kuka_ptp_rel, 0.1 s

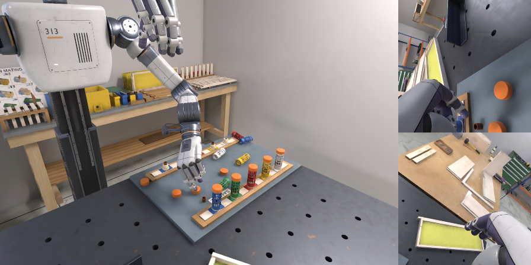R joints 112 10 -88 73 -104 85 -116, 633 30 1337, 0 0 -100, 100 0 0, 96, tips 15 -12 123, 21 106 124, 4 106 125, -13 107 122, -28 104 102. L joints 26 34 -39 98 38 -53 -32, 588 166 927, 38 20 -90, -47 88 -1, 14, tips 15 -26 124, 15 -68 126, 7 -43 73, -10 -40 66, -21 -39 60. Torso joints 834. Base. Camera 1039 -214 1378, -69 59 -43, 65 76 1

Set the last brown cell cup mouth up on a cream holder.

R: PTP_REL {A1 0.03, A2 0.04, A3 0.01, A4 0.12, A5 0.00, A6 0.04, A7 0.07}
L: PTP_REL {A1 -0.24, A2 -0.62, A3 -0.31, A4 -1.57, A5 -0.82, A6 1.86, A7 -0.57}
L: GRIP(14.3)
